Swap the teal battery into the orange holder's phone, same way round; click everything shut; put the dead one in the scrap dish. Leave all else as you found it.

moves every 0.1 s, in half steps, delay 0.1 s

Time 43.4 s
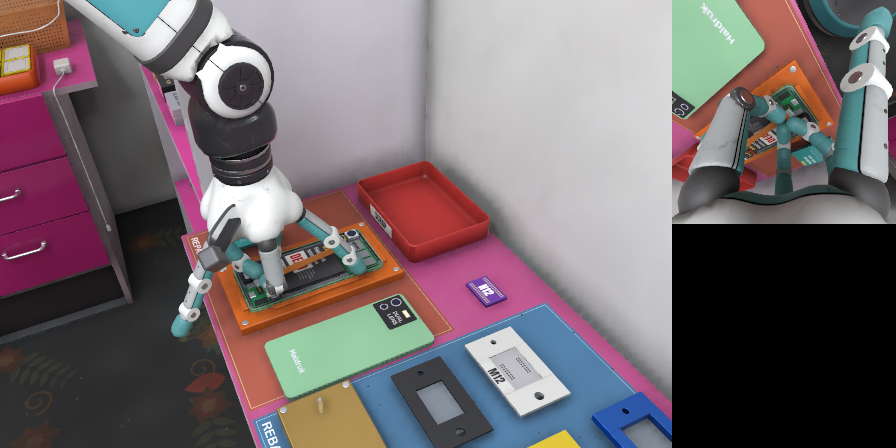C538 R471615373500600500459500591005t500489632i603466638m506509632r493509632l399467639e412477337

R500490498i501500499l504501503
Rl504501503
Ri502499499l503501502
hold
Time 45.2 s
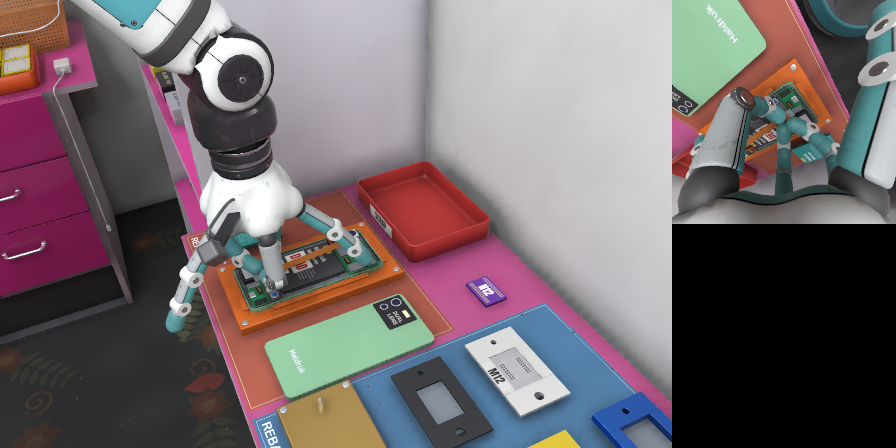C538 R472613373500600500459500591005t500490632i608465632m506509632r493509632l393465633e412477336

R499498496i503499497l497499497
R502496489l497499498
R508494480l498499498
R518494464
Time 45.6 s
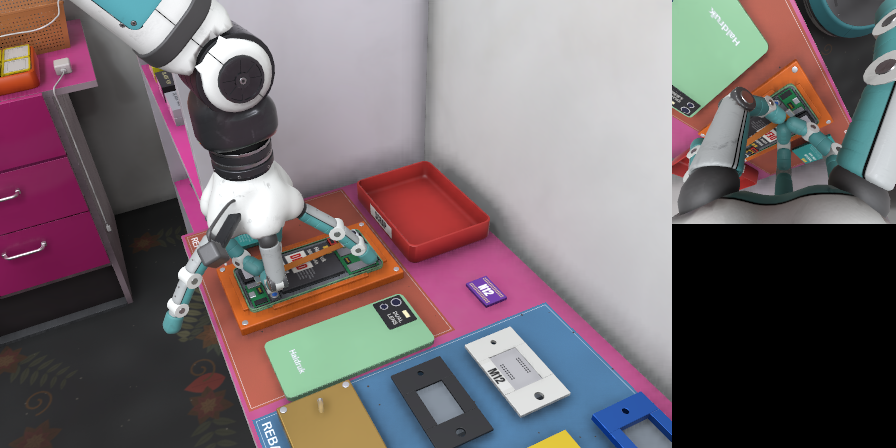C538 R472613372500600500459500591005t500490632i610464630m506509632r493509632l388464630e412476336

R525494450
R533498439
R534506434500502500500
R531516439
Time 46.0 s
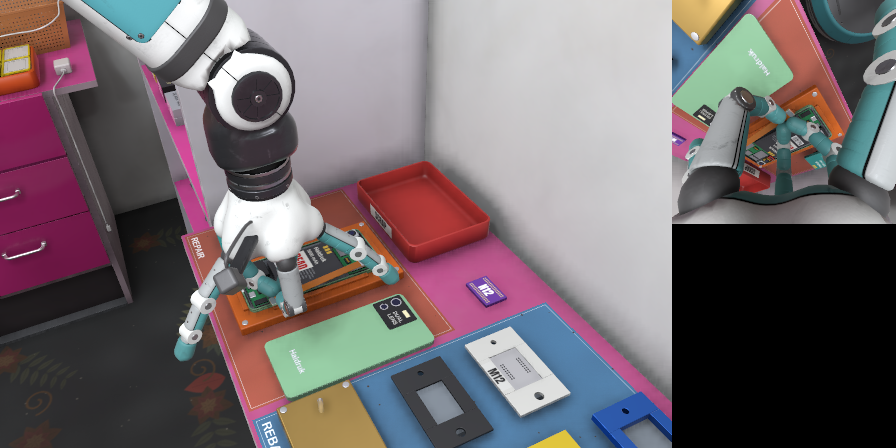C538 R478612361500600500460500591005t500490632i610464630m506509632r493509632l388464629e413476332

R525522452
R516526468
R508526480
R504522489
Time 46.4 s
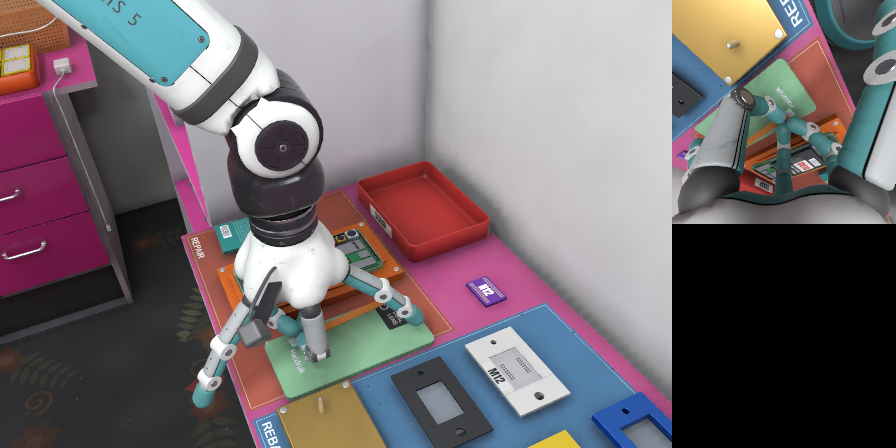C538 R483618353500600500460500592005t500490632i610464630m506509632r493509632l388464629e419479329

R501516494
R499508496500500500500
R500504498
hold
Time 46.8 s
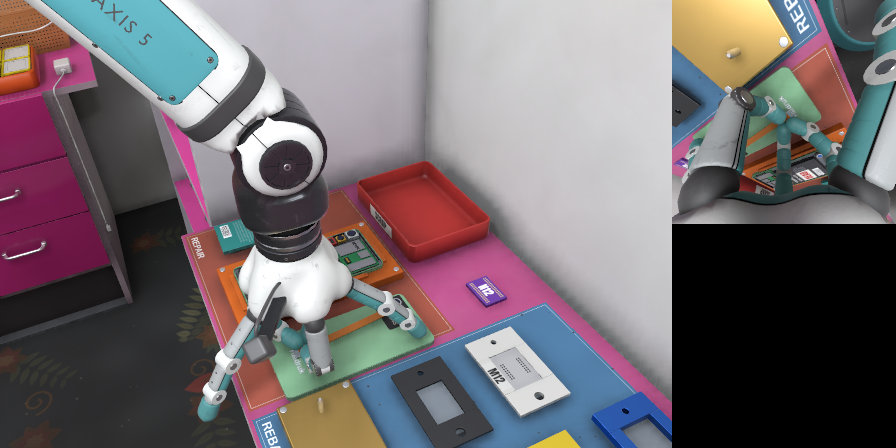C538 R483620352500600500460500592005t500490631i610464630m506509632r493509632l388464629e421480329

hold
R498504498t500501499i501500499m499498499r501499499
R498506498t500501500i501500500m500499500r500499500
R498504498t500499500i501500500m500501500r500501500
Ri499500500m501501500
R498502498t500498500r499501500
R498500498i499500500m501502501r499502501
R498494498t500495501m502504501r497504501
R497490496t500491501i502499499m505508501r495507501
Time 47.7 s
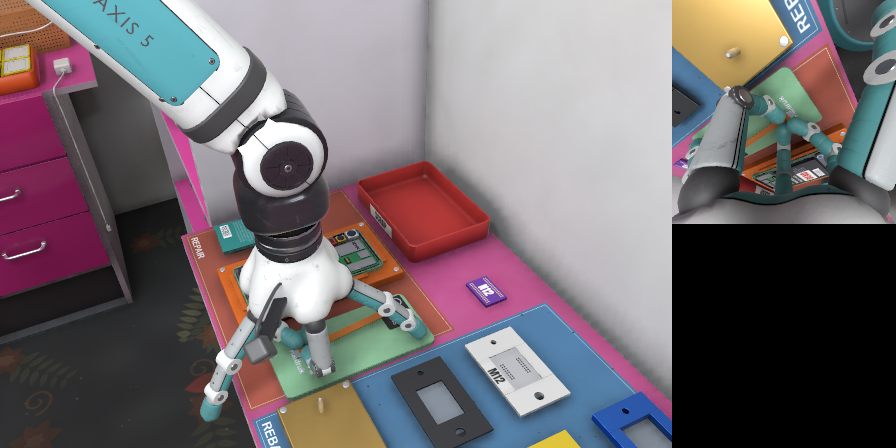C538 R483621352500600500460500592008t500488631i608465631m507509632r492510631l388464629e421480329

Rt500492501i501500500m506508500r496506501l499500500
R500496498i500500501m504505500l500500501
Ri501500500l500500501
Rl500500501
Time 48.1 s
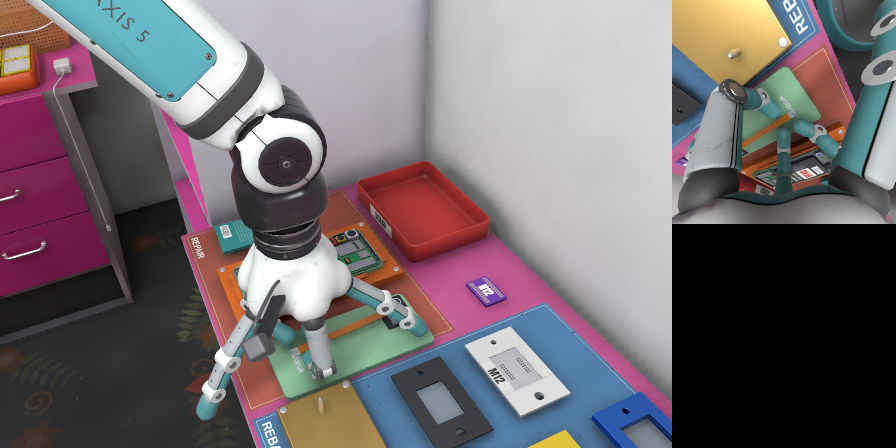C538 R483620352500600500460500592025t500480632i610464631m512517632r488516632l387463629e421480329

R498496498t500498500i502499498m501501500r499502500
R498492500t500494500m503504500r497505500
R499484504t500491500m505506500r495507500l499500499
R498474513t500490502m506508502r494509502
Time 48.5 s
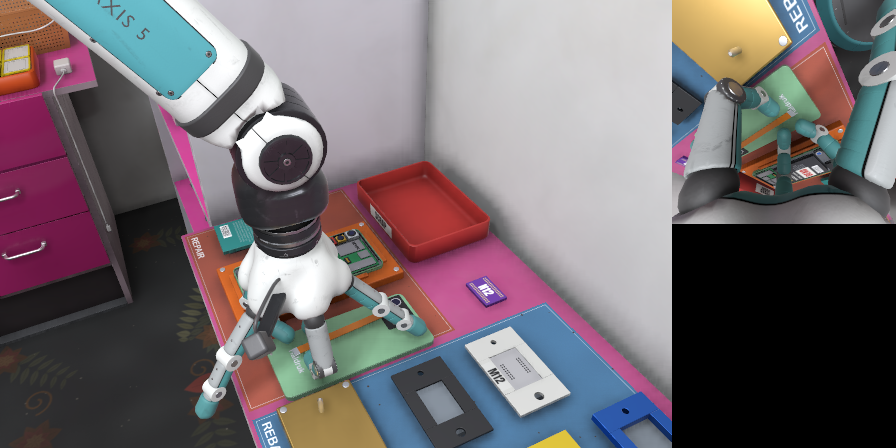C538 R483619352500600500460500592029t500477632i612464630m513519632r487518632l389464631e420480329

R498464519502500498500t500489506m507509506r493509506
R496456531504500489500t500490509m507509509r493509509
R494454542509500484500
R493466556509498484500
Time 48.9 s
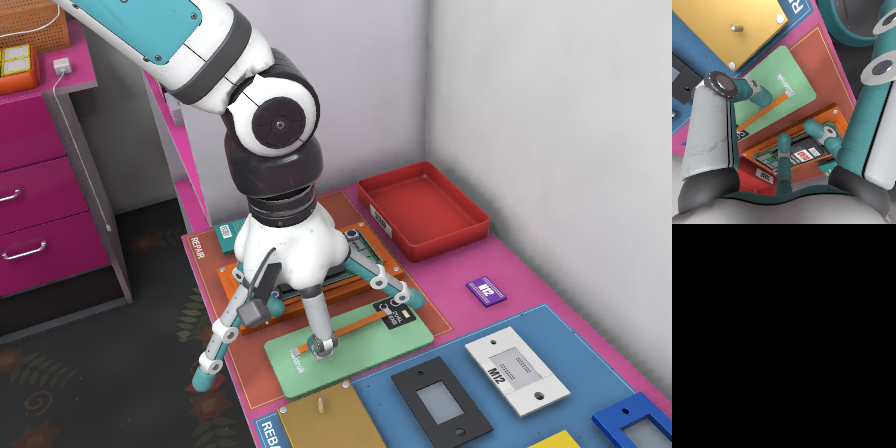C538 R483612357503600501460500592055t500464638i612463629m521529638r479529638l389464631e415476329

R492482567506500489500t500499501
R496498572500500502500
R497510570496500513500
R497520558493500518500
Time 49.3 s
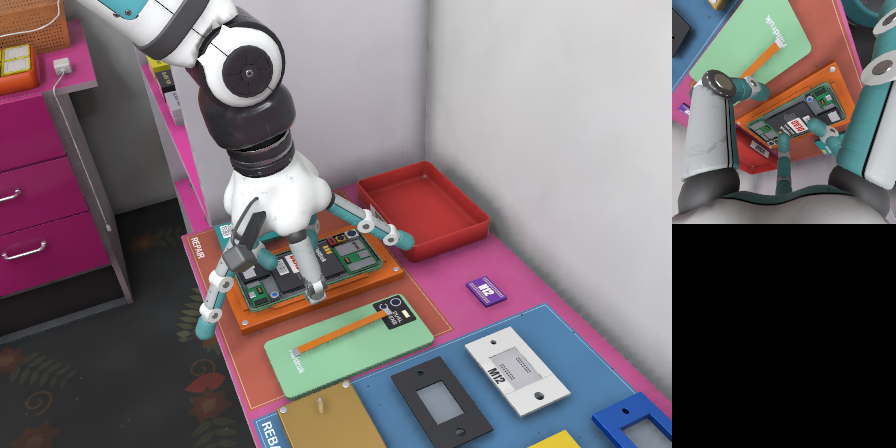C538 R482608371510599505460500592063t500461642i612463629m523532641r477532642l389464631e411475333

R496520544495498515500
R497512527498498509500
R497506515
R499502504
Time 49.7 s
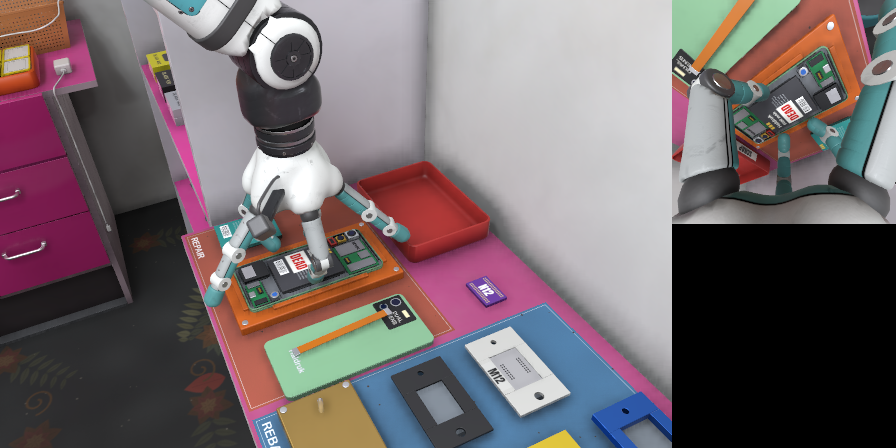C538 R482612381500600501459499591063t500461642i612463629m523532641r477532642l389464631e417481340

hold
hold
hold
hold
R500502498
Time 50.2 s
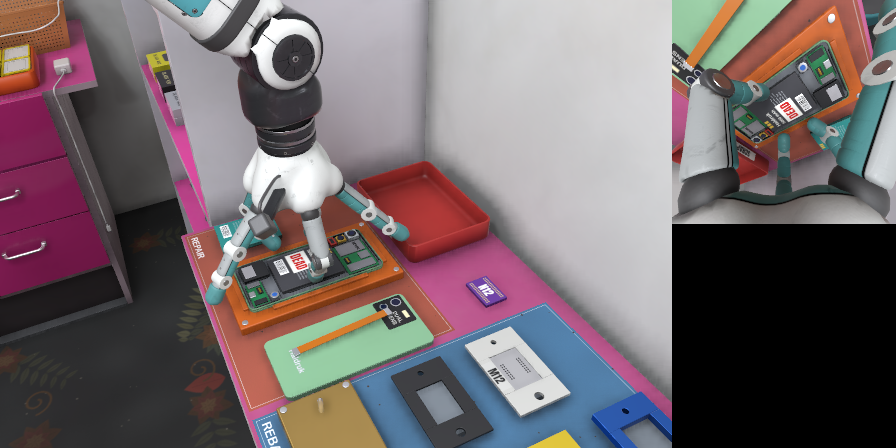C538 R482613382500600501459499591063t500461642i612463629m523532641r477532642l389464631e418482341

R500506498500502500500
R500510498
R500512498
R500510498
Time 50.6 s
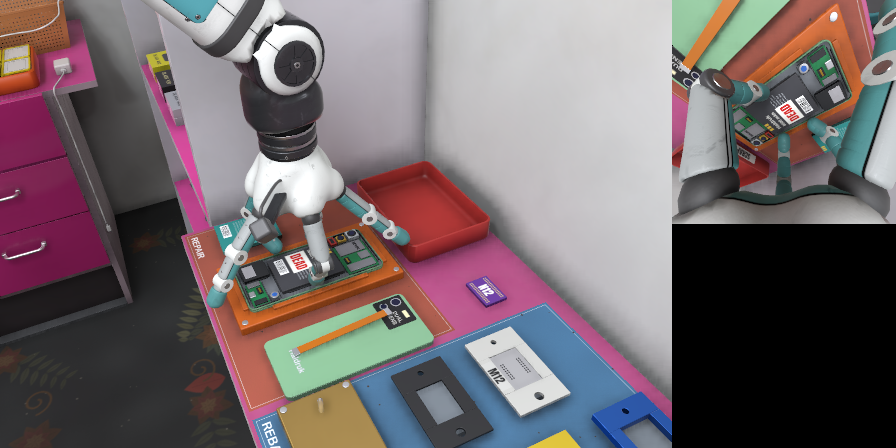C538 R482614382500600501460499592063t500461642i612463629m523532641r477532642l389464631e418482341

R499506496
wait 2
R498500498
hold
Rt500501498m499499498r501499498
R497504496t500505493m497496494r503496494
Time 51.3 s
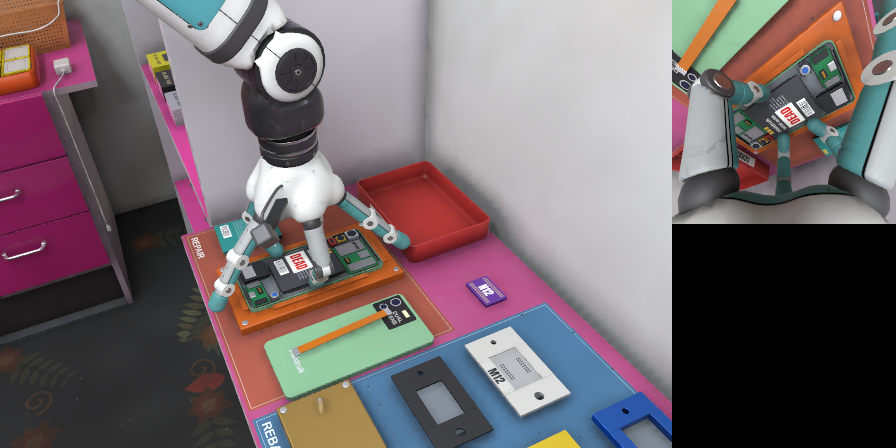C538 R482616382500600501460499592062t500462641i612463629m523532641r477532641l389464631e419483342

R499506496t500508492m495493492r501499499
R499504496t500508495m499499500
R500502498t500503502i499501501m498497501r502496500l500500499
Rt500501503i498501502m498496501r502496500l501500501
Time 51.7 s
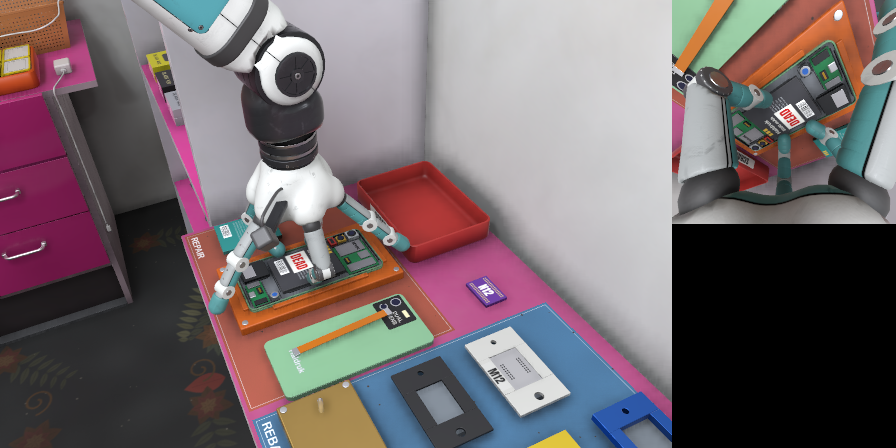C538 R482616382500600501460499592056t500467635i612463629m521531638r478531639l389464631e420483342

R500504498498500500500t500503500m497494497r503494497l502500501
Rt500504499i497501503m497493497r504493497l501500501
R498504498498500500500t500506498i497501503m496492496r504492496
R498504498498500498500i496501503l504501503
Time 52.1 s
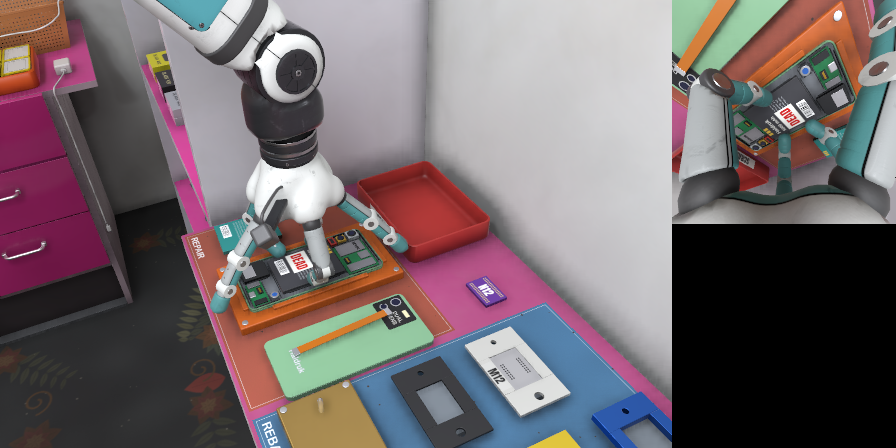C538 R482616382500600500460500592056t500466637i610464631m521531639r479531639l391465633e420483342

Rt500507497i495502504m496492496l502501502
R498504498498500500500t500508497i495502504m496491497r504491497
R500502498498500500500t500509496m497491497l502501501
R500502498498500498500t500510495i496501503m497490496l501500501
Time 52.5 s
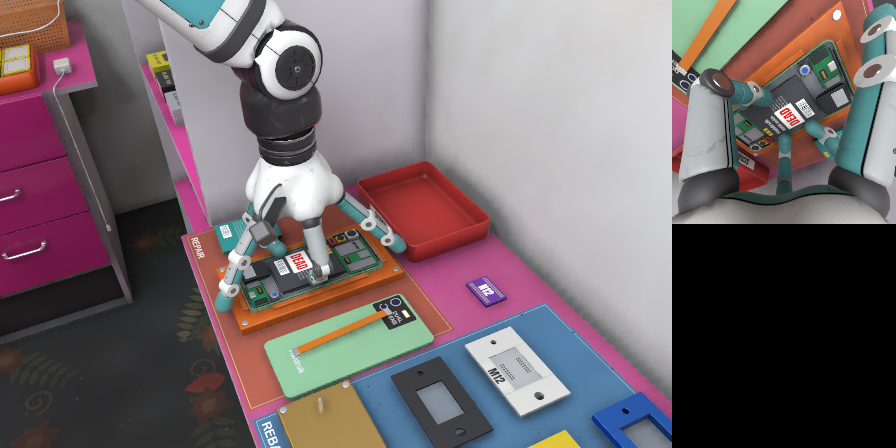C538 R482616382501600497460503592055t500465637i605466636m520530638r480530638l393465635e419484343

Rt500511495i496501503m496490496r504490497l501500501
R499502496t500512494i496501503r504490496l503501502
Rt500513493i496501502m496489496r504489496l501500501
R499502496502498502500
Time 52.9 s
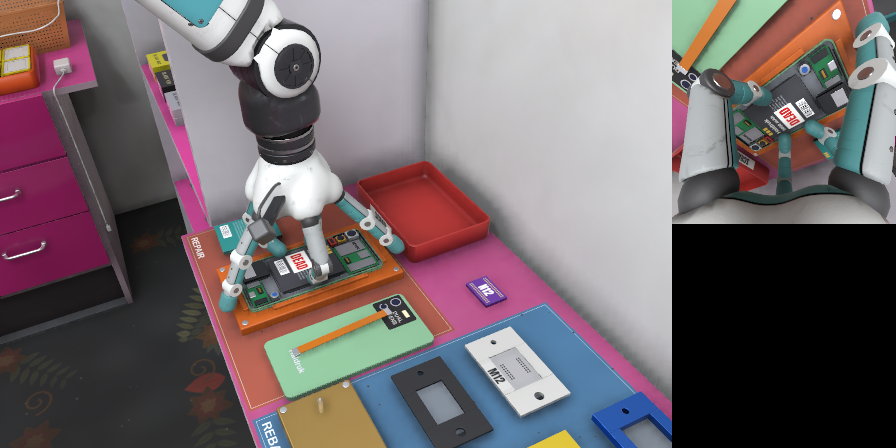C538 R482616382502600497461503592055t500465638i600467639m520530638r480530638l396466637e419484343

R499504496504498501500t500515492i498501501m496488495r504488496l502501501
R499504496505500503500i498501501r505487495l501501501
R499504496505500503500t500516492i498501502m496486494l501501501
Rt500516491m495485493r505486494l503501502
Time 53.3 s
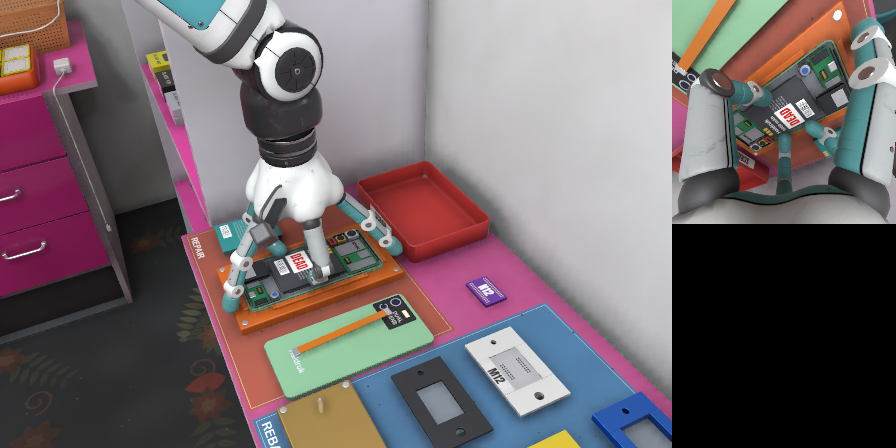C538 R482616382500600499460501592055t500466637i597469640m520530638r480531639l397467637e420483342

Rt500516491i498500502r505484493l501500501
hold
Rt500517490i497501501m495483492r505483493l501500501
Rt500518490i499501500l501500501
Rt500519489i498501501m494482491r506482492
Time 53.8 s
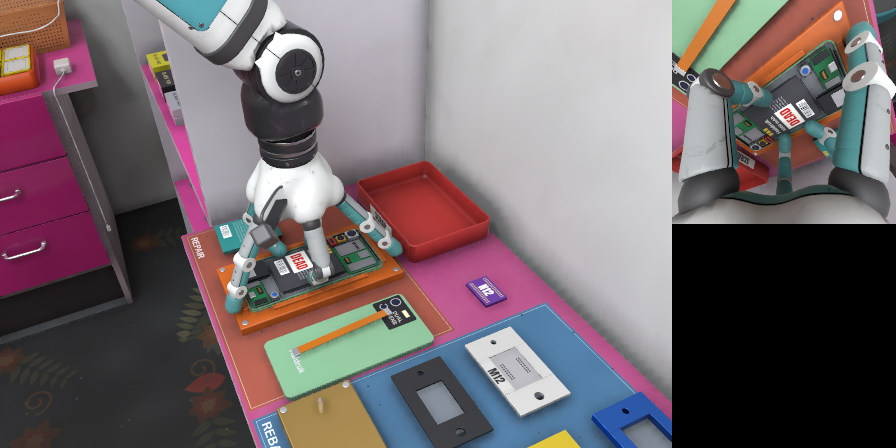C538 R482616382500600500460500592055t500466637i594469643m520530638r480531639l398467639e420483342

R500500498
R500498498t500520488i497501502m494481490r506481491
R499494496
R499490496t500521487i497501501m494480490r506480491l501500500
R499486496
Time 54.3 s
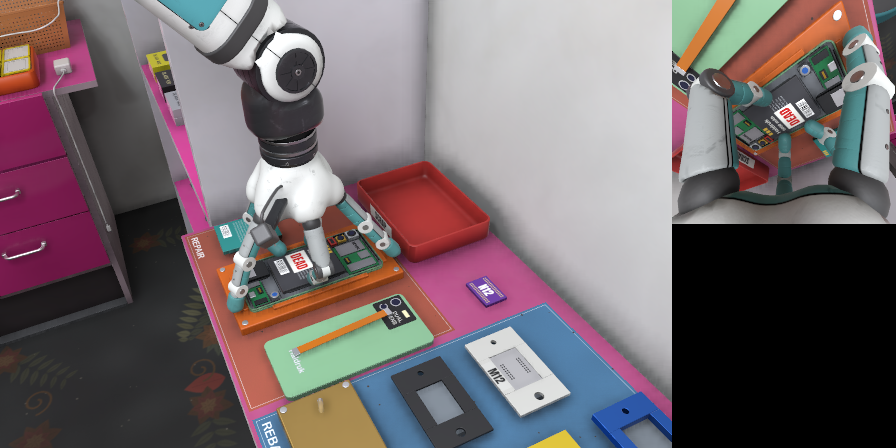C538 R482616382500600500460500592055t500466637i592470644m520530638r479530639l400467640e419483342

R502482498
R505480503
R512472508502502500500t500523485i499500500m495482491r506483492
R520464510502504500500
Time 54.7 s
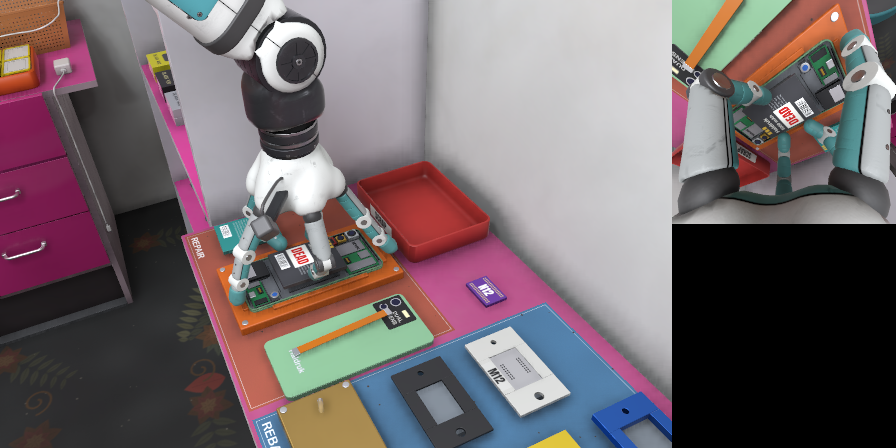C538 R483613382500600500460500592054t500464638i590471645m519529638r479529638l405469643e418482341

R534462518506512497500
R548468525509522494500
R559480533515534493500
R569490540519544494500m496481491r505482492
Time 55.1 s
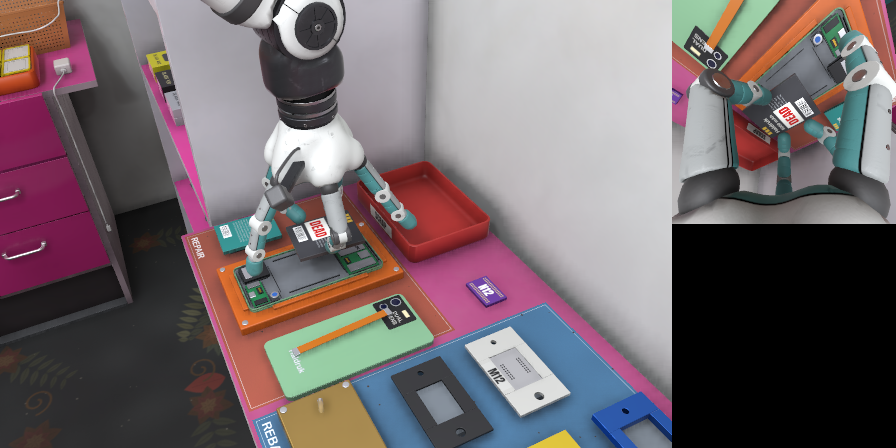C538 R490606386502600504468497595054t500464638i589471645m520529638r479529638l405469643e419482341

R575494543523548494500
R577498542525550493500
R575500541526548495500
R568506538524544497500t500524484r504482493
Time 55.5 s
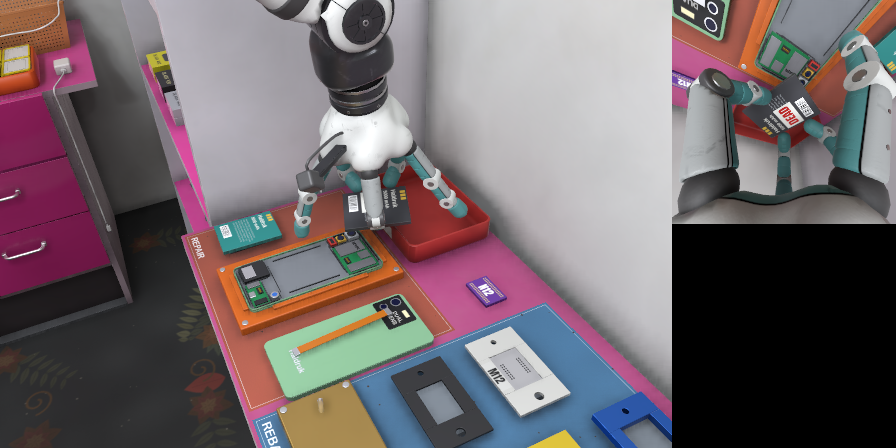C538 R506605396510598517502482598054t500464638i589471645m520528638r480529638l405469643e425488342

R555514532520536498500
R541522525516526499500
R527528513512516500500m497482492
R513530506506508499500
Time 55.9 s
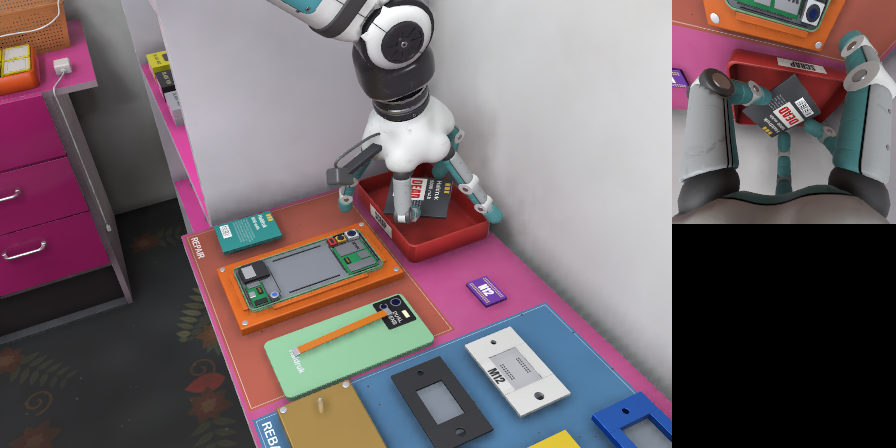C538 R519608404517595528527469591054t500464638i589471645m520528638r480528639l405469643e432495344

R504524501
R498516498502500500500m498482492r503483492
R497510496
R499504496
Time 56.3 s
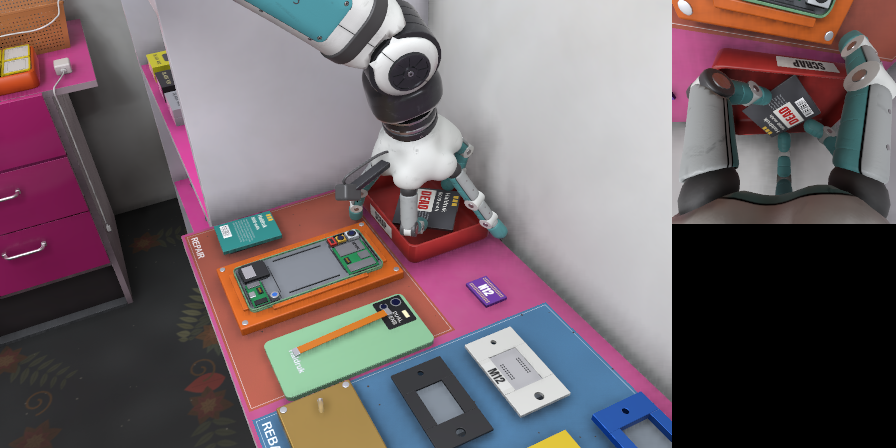C538 R521614405518594530531466589054t500464638i589471645m520528638r480528639l405469643e435498346

R500500498t500524483r502483493
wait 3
Rm499482493r501483493
Rt500519488m496488495r504489495l496499498
Rt500507497m500495499r500495499l499500499
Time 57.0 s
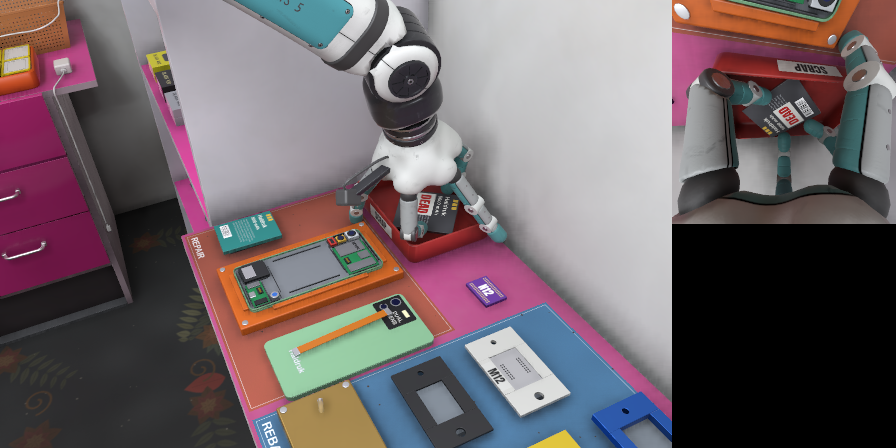C538 R521615405518594530531466589054t500464638i589471645m520528638r480528639l405469643e435499346

R498496498t500500501m500500501r500500501l501500500
R498494498t500499501m501501501r499500501l501500501
Rt500499501m501501502r499501502
R499494496t500497503i504499498m502502503r498502503l497499498
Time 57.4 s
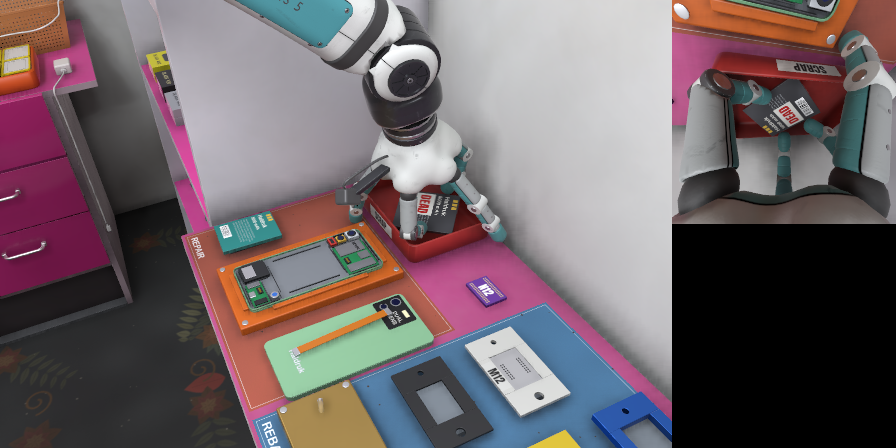C538 R521614405518594530531466589055t500464639i589471645m520529639r479529640l405469643e435499346

R499492496t500496505i514495493m503504505r497504505l490497493
R499488496t500496504i515495492m503504504r497504503l487496490
R498486498t500497502i516495490l487496490
R498480498t500498501i511497492m502501501
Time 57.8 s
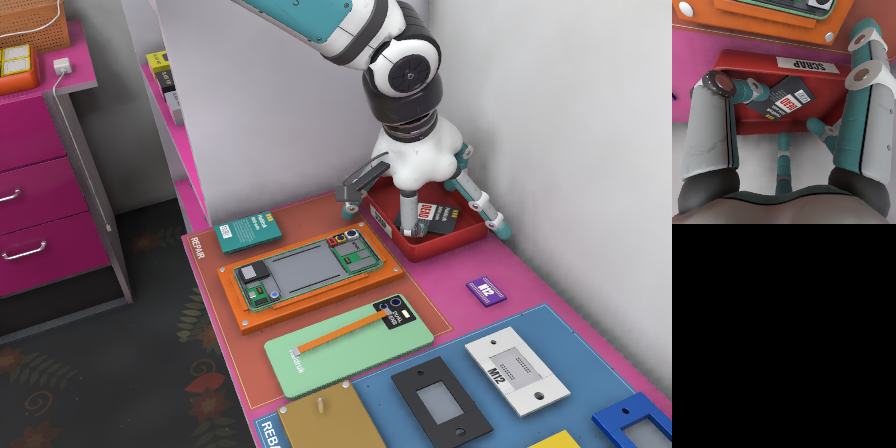C538 R521613405518594530531466589064t500460643i600467639m523533644r476533644l397466638e434498345

R498472498i508497493l495499495
R500466498l497499497
R500468498i503499497
R500480498i504499496
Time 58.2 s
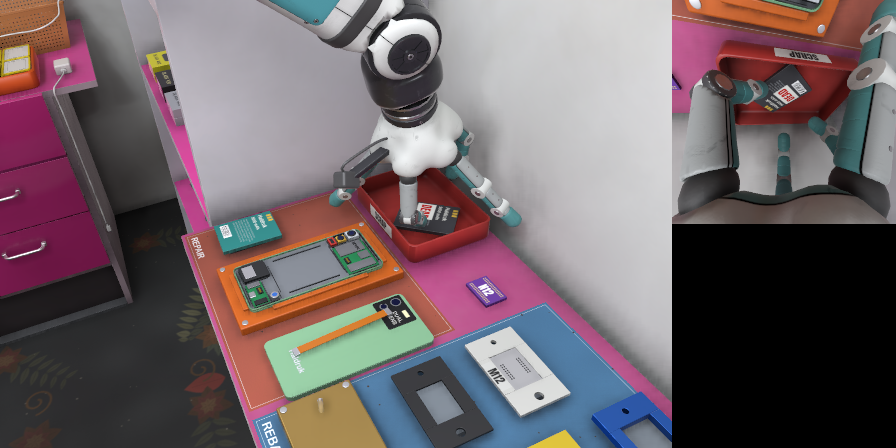C538 R521608405518594530531466589067t500458644i610464632m525534645r475534644l390464632e433496344

Rl496499496
hold
hold
R491494494498496498500t500503496i502499498m498498496r502498496l497499497
R478488490497492496500t500507498m496495498r504495498l498499498
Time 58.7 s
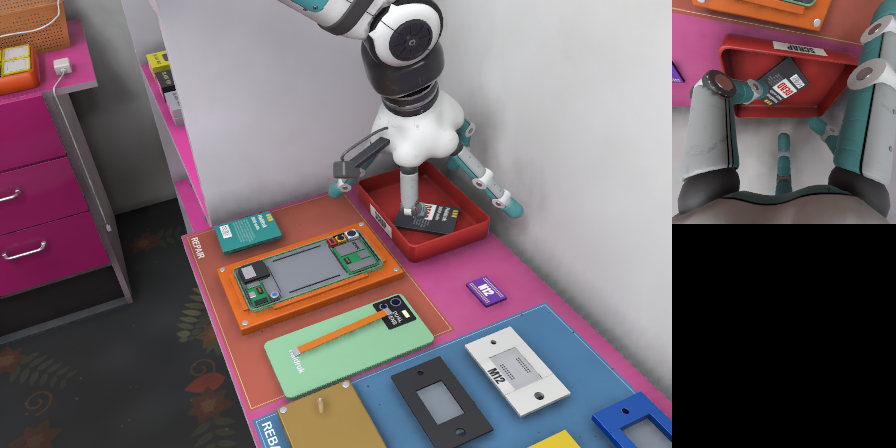C538 R521606405518594530531466589068t500458644i610464631m525534645r475534644l390464632e432495344

R456484482494482491500t500501499m500500499r500500499
R434486474489470488500t500503498m499499499r501499499
R410486464482460483500t500510494i500501500m495493496r505493496l500500499
R394488459480452481500t500499500i502500498m500500499r500500499l498499498
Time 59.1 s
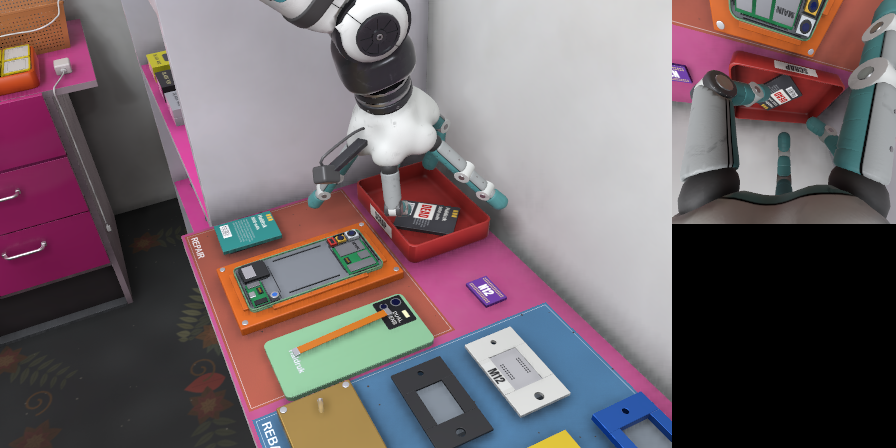C538 R512604402519594528517469594061t500462642i611464631m523531642r477531642l390464631e426488342

R385490455478448482500t500496501i503499497m501502500r499502500l496499496
R385494455477448484500l497499497
R393496462475448488500m501502500l497499497
R402498468475448495500l497499497
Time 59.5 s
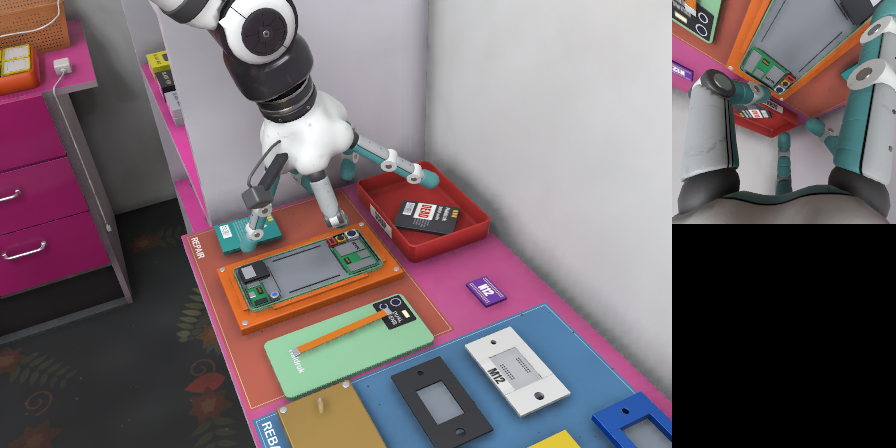C538 R489602393524595521478484596060t500462641i610464631m522531641r478531641l390464631e410476337

R412504476474448501500
R421508483473448507500
R428510487472448514500
R431510491473448519500
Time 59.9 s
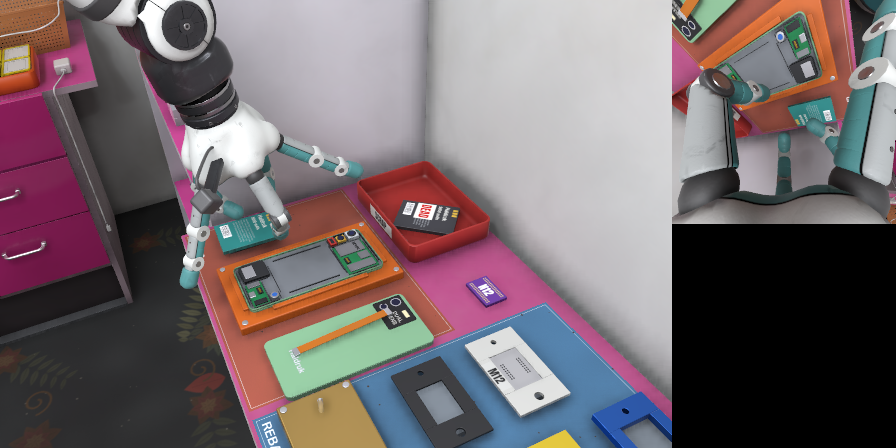C538 R469603388518598511442502581061t500461641i611464631m522531641r478531641l389464631e401471335

R433512492476448521500
R433514492480450522500
R436516494482452522500
R442518497486458521500
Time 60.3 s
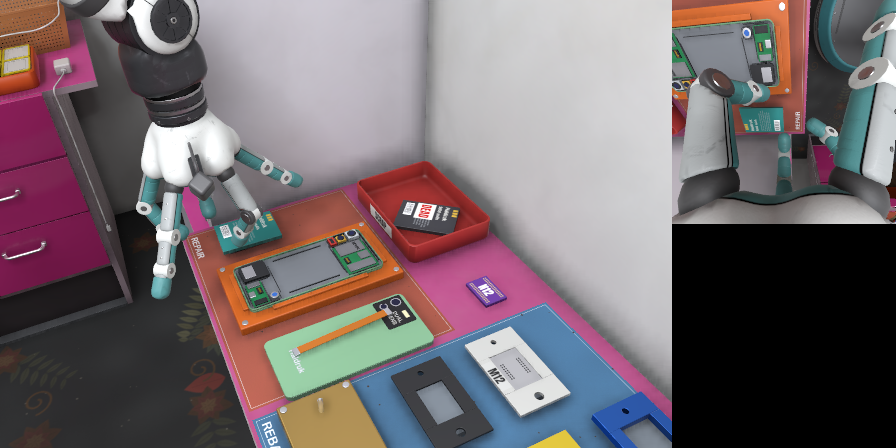C538 R455606386503600497415504553061t500461641i611464631m522531641r478531641l389464631e400472338

R454522503489468516500
R466524504494478511500
R479520506497490507500
R491514506
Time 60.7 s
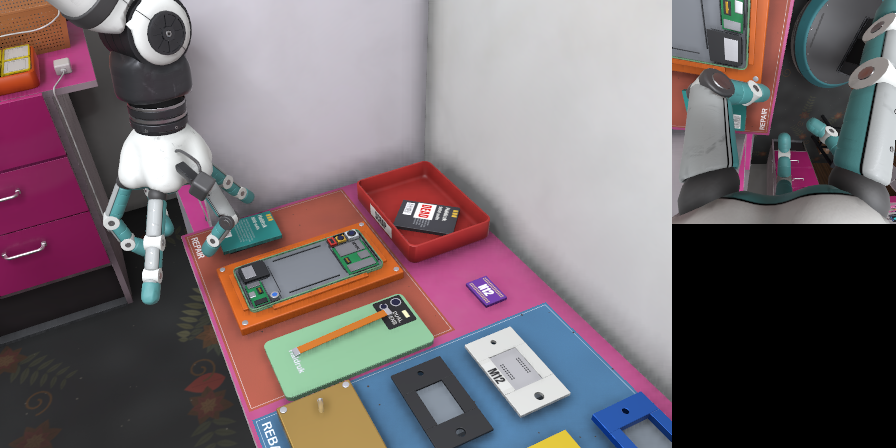C538 R444611386492599487405497530061t500461641i611464631m522531641r478531641l389464631e401474343

R496508503500500500500
hold
hold
hold
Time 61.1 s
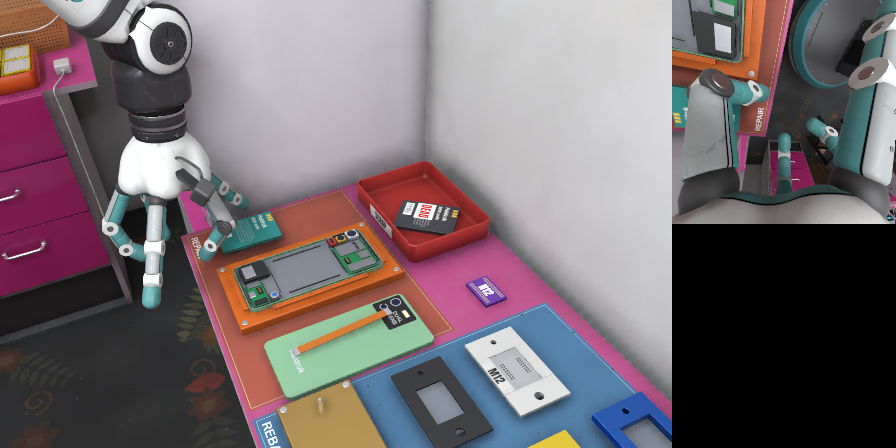C538 R443613387492599487404496528061t500461641i611464631m522531641r478531641l389464631e402476345

hold
R500502500
R500510500
R500516498500500502500
R501518496
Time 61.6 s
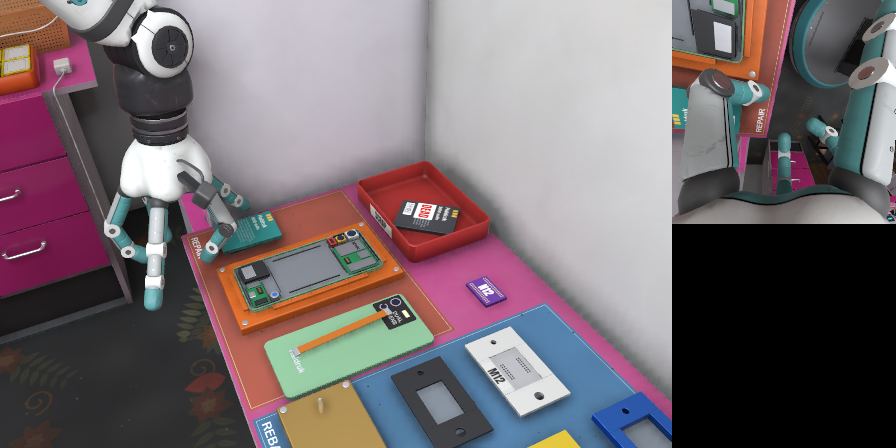C538 R443615388492599487404496529061t500461641i611464631m522531641r478531641l389464631e403476346

R502512491
R504504487
R503500485
R503500485
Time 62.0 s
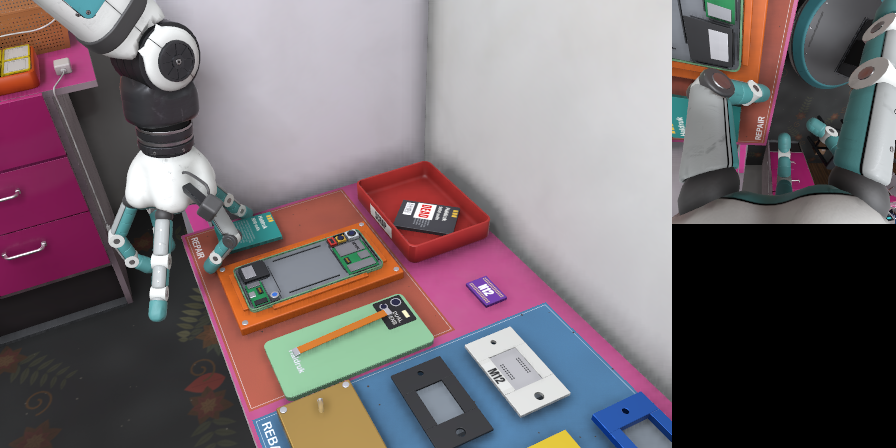C538 R444617386491599487404495528061t500462641i611464631m522531641r478531641l389464631e405477346

R504500487
R502498491t500499500
R501498494
hold
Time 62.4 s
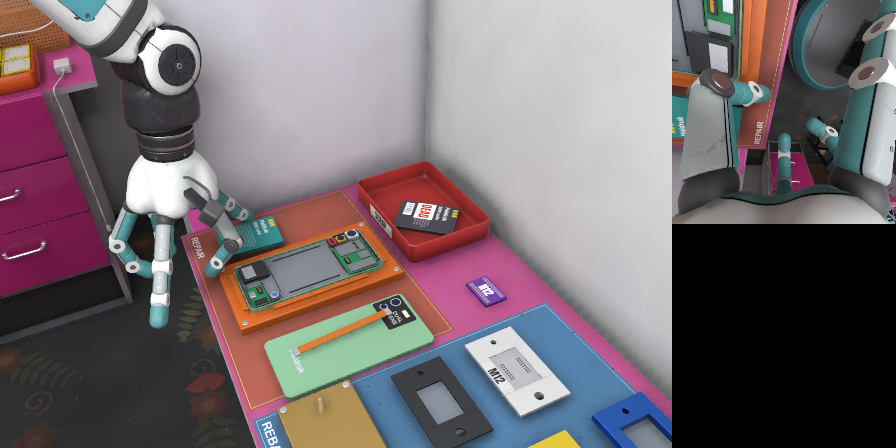C538 R445617384491599487404495529061t500462640i611464631m522531641r478531641l389464631e405477346

hold
hold
R500492498
R500486498502502500500
R502480500502508498500
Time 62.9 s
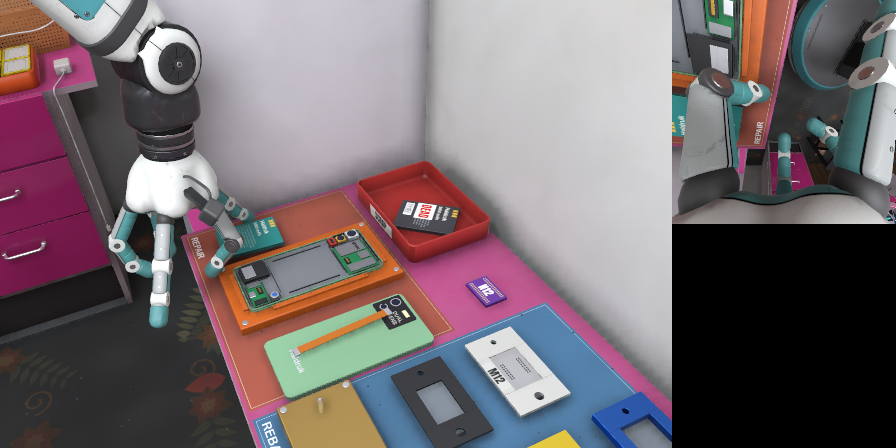C538 R445616384491599487404495529061t500461640i611464631m522531641r478531641l389464631e405477345

R505478503501518496500
R507480507503534493500
R512486508504548491500
R514492510506556489500
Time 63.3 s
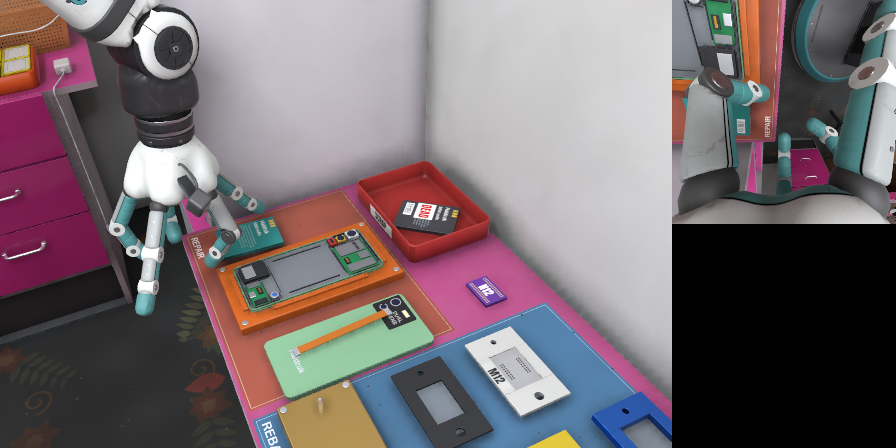C538 R446613385492599490411498546061t500461640i611464631m522531641r478531641l389464631e403475343

R516496511506560489500
R519498515506560491500
R521498516509558492500
R527500523507550495500
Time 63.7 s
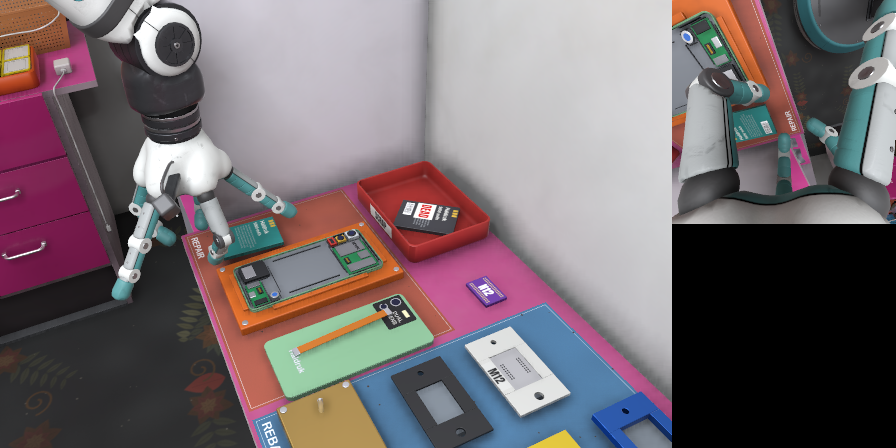C538 R450612389497600497439501579061t500461640i611464631m522531641r478531641l389464631e403475342

R530502529506538497500
R533506534504526497500
R533506532504516499500
R523504524502508500500
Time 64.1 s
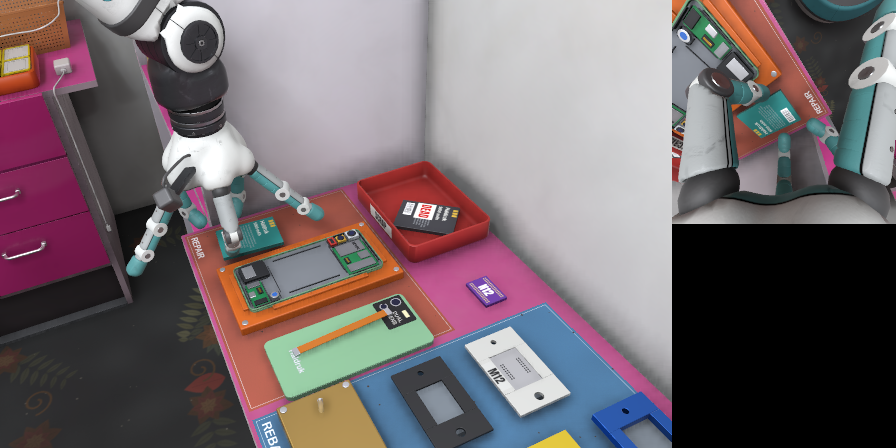C538 R457613396499600501462499592061t500461640i611464631m522531641r478531641l389464631e406477345

R515502513502504500500
hold
hold
R498498498
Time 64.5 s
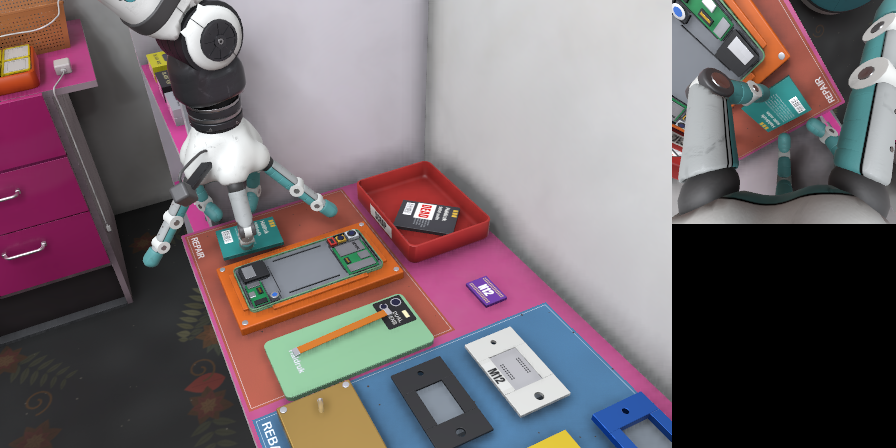C538 R460614399499600502464498593061t500461640i611464631m522531641r478531641l389464631e409479347

hold
R500498498
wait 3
R497504496500502500500
R497510496500504500500
R497516496500504500500
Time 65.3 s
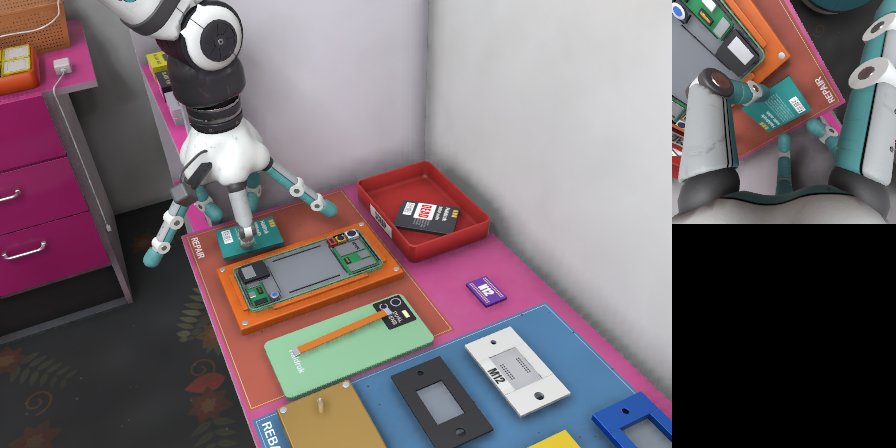C538 R460614399499600502465498594061t500461640i611464631m522531641r478531641l389464631e409480347

R497516496
R499514496500502498500
R500508498
hold
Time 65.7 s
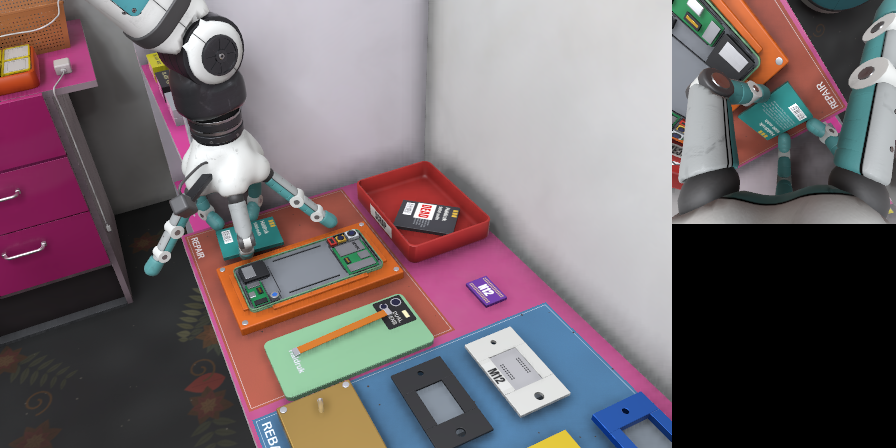C538 R460618398499600501467498594061t500462640i611464631m522531641r478531641l389464631e410481349

hold
R499502496m501500500r499500500
hold
Rt500501500m500499500r500499500l499500499
Rt500503499i500500499m498497499r502497499
R499504496t500504499i498501502m497496499r502496499l502501502
Ri497501503l503501503
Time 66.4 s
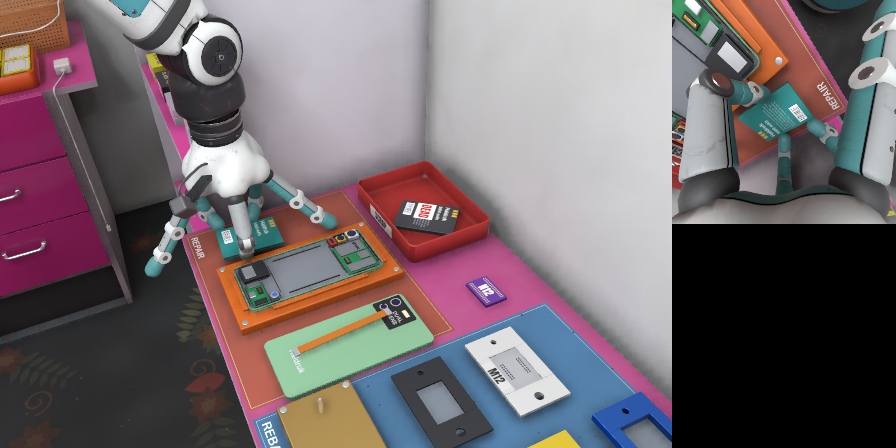C538 R460618398500600501467499594060t500463640i611464631m522531641r478531641l389464631e410481349

R499504496t500504499i498501502l503501503
Ri498501502l503501502
R500506498
hold
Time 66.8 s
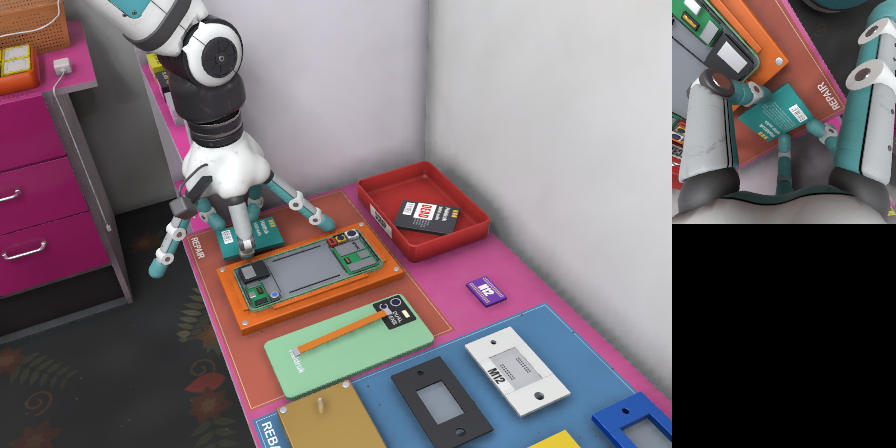C538 R460618398500600501467499594059t500463639i608465634m522531640r478531640l393466635e411481349

hold
R497506496498500500500
hold
R497504496496500499500
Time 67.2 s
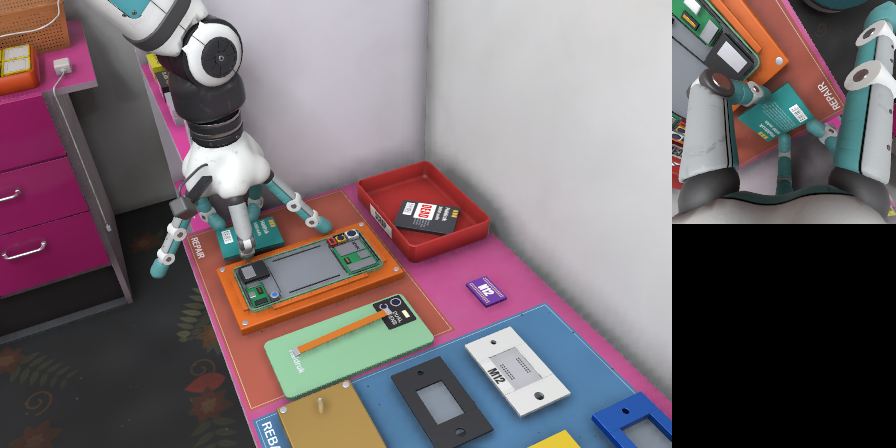C538 R460618399500600501467499594059t500463639i606466635m522531640r478531640l397467637e410481349

R499504496494500499500
Rt500504498i499500501m499497499l497499498
R499504496496500499500
hold
